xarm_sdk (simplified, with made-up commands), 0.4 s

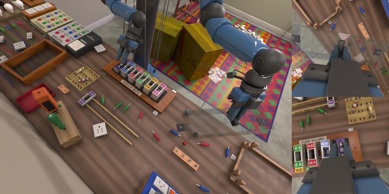R 425 -62 939, 53 -30 -79, -49 -87 0, 23. L 710 457 1054, 32 9 -94, 27 -96 0, 18. Base. Camera 1002 108 1529, -53 1 -85, -16 98 11
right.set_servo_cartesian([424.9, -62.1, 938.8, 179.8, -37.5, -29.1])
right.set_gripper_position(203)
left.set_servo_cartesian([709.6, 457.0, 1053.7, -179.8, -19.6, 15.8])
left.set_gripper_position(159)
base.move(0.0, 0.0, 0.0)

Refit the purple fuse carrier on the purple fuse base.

right.set_servo_cartesian([486.7, -90.3, 970.3, 179.8, -34.1, -29.0])
right.set_gripper_position(439)
left.set_servo_cartesian([709.2, 456.7, 1055.1, -179.8, -19.7, 15.8])
left.set_gripper_position(0)
base.move(-0.1, 0.0, 0.0)
